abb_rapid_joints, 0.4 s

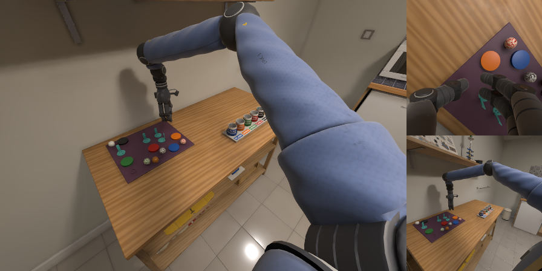R joints 110 16 -126 68 -76 33 -15, 927 -170 112, -13 -3 -99, -87 47 10, 19, tips 0 -22 176, 15 20 178, -15 20 178. Torso joints 621. Base. Head -24 40. Camera 136 -39 626, 70 -31 -65, -41 -91 0
MoveAbsJ [110.2,16.2,-125.9,67.6,-76.2,33.1,-14.8], vmax, fine, tool0;
g_MoveTo 19.4;
Set_thumb [0.0,-21.7,176.1];
Set_index [15.2,20.0,177.8];
Set_middle [-15.2,20.3,178.1];
Set_torso [620.9];
Set_base [0.0,0.0,0.0];
Set_head [-24.2,39.8];

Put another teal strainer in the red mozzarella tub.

MoveAbsJ [109.3,9.0,-127.5,63.7,-72.9,36.8,-8.3], vmax, fine, tool0;
g_MoveTo 19.1;
Set_thumb [0.0,-21.8,176.0];
Set_index [15.2,20.2,177.8];
Set_middle [-15.2,20.5,178.1];
